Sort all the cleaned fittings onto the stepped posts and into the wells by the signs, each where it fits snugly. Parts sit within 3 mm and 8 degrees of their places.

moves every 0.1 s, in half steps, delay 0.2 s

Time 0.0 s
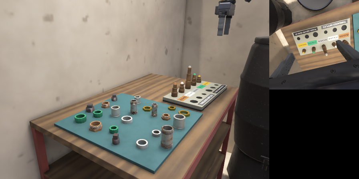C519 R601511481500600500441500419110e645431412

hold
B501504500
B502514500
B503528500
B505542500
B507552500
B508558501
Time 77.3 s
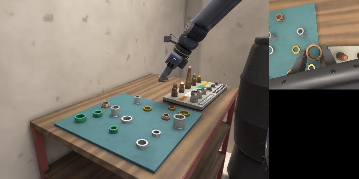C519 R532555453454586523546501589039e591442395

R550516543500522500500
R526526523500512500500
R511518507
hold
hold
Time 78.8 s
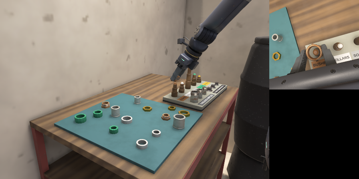C519 R546559465461586531563500578039e595443400

R500542500500500500500
R502552499
R502552499
R502542499
R500532500
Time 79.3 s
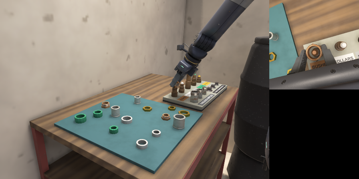C519 R545567465461586532563500578039e593447405

R502530499
R502528499
R502518499
hold
hold
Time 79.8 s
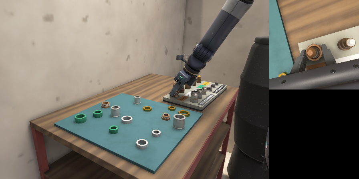C519 R545577465460586532563500578039e589453411

R501500497500500500510
hold
hold
hold
R500494500
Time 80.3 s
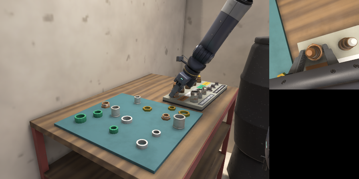C519 R545578465460586532563500578049e589453411

R500478500
R500456500
R497428497
R487410494500498500500
R460416488500496500500
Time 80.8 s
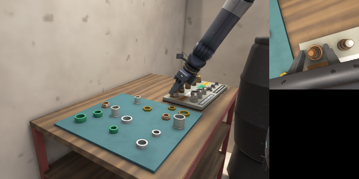C519 R545574465460586532563500578049e590450409

R430434481500492500500
R411464472500490500500
R400486470500490500500
R397502469498490501500
R397512469498488501500
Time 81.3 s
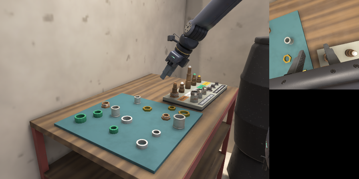C519 R531555461459586530559500581049e590443397

R397518469500488500500
R400520470500490500500
R399522468500488500500
R401524469501488502500
R401526469499490503500
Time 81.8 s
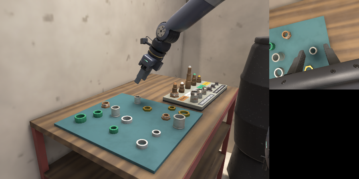C519 R503558453457587525550500586049e575451397

R401526469498490501500
R409532473500490500500
R422538475501490502500
R448540483
R474534492501496502500
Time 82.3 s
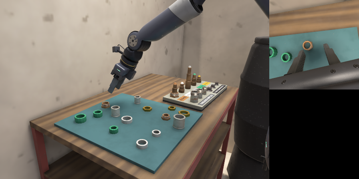C519 R475566445455587520541500591049e559465396

R492520496
R500504500
hold
hold
hold
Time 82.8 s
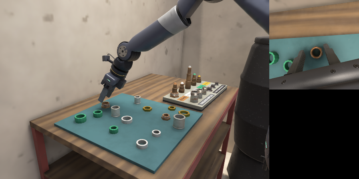C519 R467574442454587519538500593049e553472397

hold
hold
R504496501
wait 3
R502516499
R501532497
R502534499
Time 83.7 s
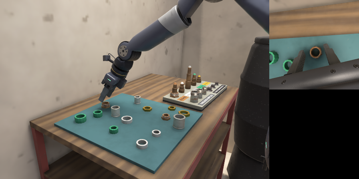C519 R468574442454587519538500592049e553472397

R502526499
R502516499
hold
hold
hold
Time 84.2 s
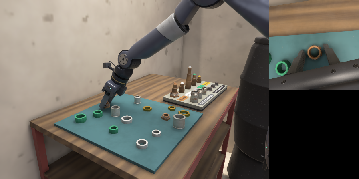C519 R468581442454587519538500592049e551477398

R503498501500500500460
R503498501500500500460
R502498499500500500460
R502498499500500500460
hold
hold
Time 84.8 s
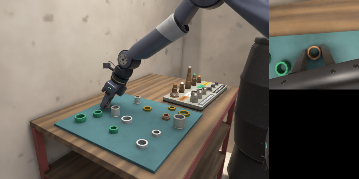C519 R468581442454587519538500592034e551477398

R507488502
R516472503
R537460511500504500500
R565456519500508500500
R586458524500510500500
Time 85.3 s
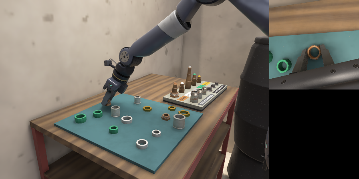C519 R470578443454587519538500592033e552474398

R595462528500510500500
R600466530500510500500
R600468528500510500500
R600468528500512500500
R600470528499512498500
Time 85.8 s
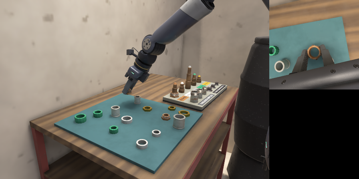C519 R494568450455586523547500588033e566459399

R600470530499510498500
R600468530500510500500
R600468528500510500500
R599472526500510500500
R600478528500512500500
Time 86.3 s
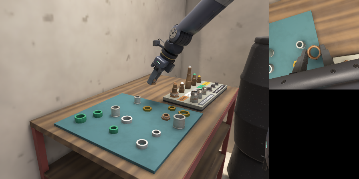C519 R521559458458586527555501583033e582448399

R595486528499512498500
R575500522499508498500
R549516513502504499500
R521520506502502499500
R507512502
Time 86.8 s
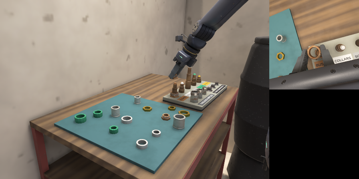C519 R544556465461587531562501578033e595442398

R502502499
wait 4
R499500498
hold
R499498498
hold
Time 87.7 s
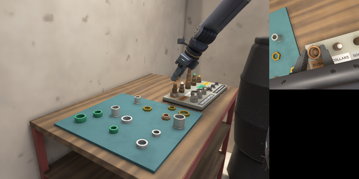C519 R546559465461587532563500578033e595443400

R500498500
hold
R502502499
R504506499
R504518499
R502530499
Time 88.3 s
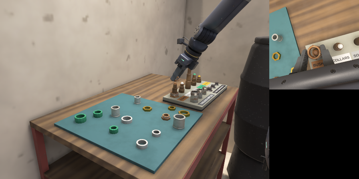C519 R545559465461587532563500578033e595443400

R500536500
R500532500
R501528497
R501524497
R502522499
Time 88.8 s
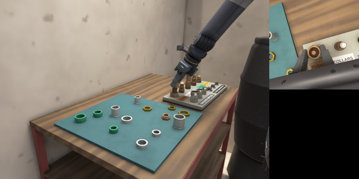C519 R545567465461587532563500578033e593447405

R502520499
R502512499
hold
hold
R500500500500500500510
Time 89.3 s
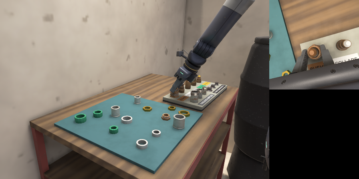C519 R546573465461586532563500578033e591450408

hold
hold
hold
R501496497
R501480497
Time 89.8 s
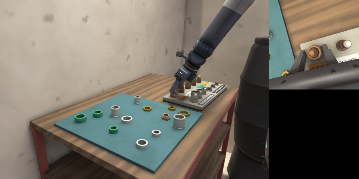C519 R545573465461587532563500578043e591450408

R499460496
R496438489500498500500
R491426473500494500500
R482436447500490500500
R475458424498484501500
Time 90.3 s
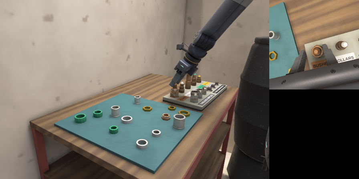C519 R545563463461586531562500578043e593446403

R469486411498480501500
R467508408500480500500
R467524408500480500500
R469530411500482500500
R471536413498482501500
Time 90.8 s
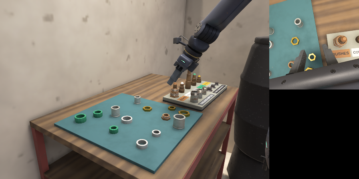C519 R537557441456587524549500587043e595438389

R472538415498480501500
R476540426500484500500
R479544435500486500500
R486540458500490500500
R493534479
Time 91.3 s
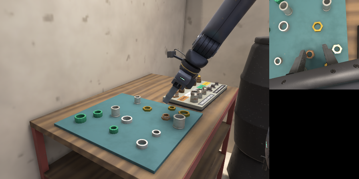C519 R529568419453587517534500594043e586440386

R499522490
R501508497
hold
hold
R500514500499496503500
